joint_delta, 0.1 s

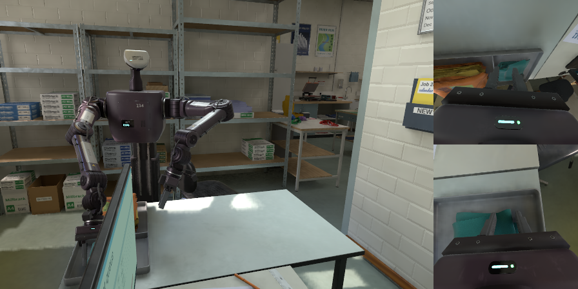R joints 76 -4 -125 32 -30 -2 -51, 737 -28 36, 56 11 -82, 19 -98 0, 42. L joints 97 53 -113 97 -46 7 53, 562 188 160, 26 -36 -90, 96 17 21, 28. Torso joints 740. Base. Camera 1583 332 662, -97 7 -24, 7 100 2

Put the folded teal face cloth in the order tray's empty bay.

R477481494452510515491500 B500500500
